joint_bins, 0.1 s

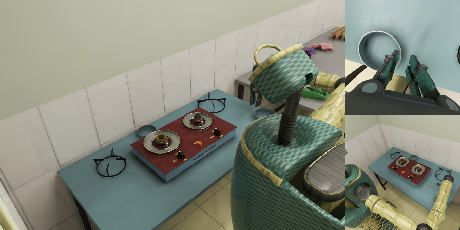R joints 99 83 77 98 -89 -86 -82, 644 -643 91, 0 1 -100, 99 13 0, 28. Torso joints 601. Base. Camera -328 695 1080, 68 -47 -56, -60 -80 -6

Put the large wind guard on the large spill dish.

127 128 126 127 127 130 126 64 128 128 128 128
